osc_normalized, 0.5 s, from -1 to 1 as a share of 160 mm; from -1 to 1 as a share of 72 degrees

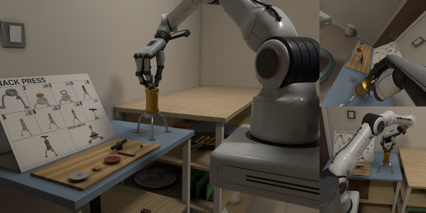R 598 -308 225, -1 -1 -100, 28 96 -1, 21, tips 21 45 176, 35 86 178, 8 88 177, -15 61 79, -31 60 72. Base. Camera 14 710 324, 47 -87 -17, -88 -47 0

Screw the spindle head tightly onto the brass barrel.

[-0.003, 0.003, 0.004, -0.001, -0.001, -0.656, 0.92, 0.002, -0.007, 0.001, 0.000, 0.000, 0.000, 0.000, 0.000, 0.000, 0.000, 0.000, 0.000, 0.000, 0.000, 0.000, 0.000, 0.000, 0.000]
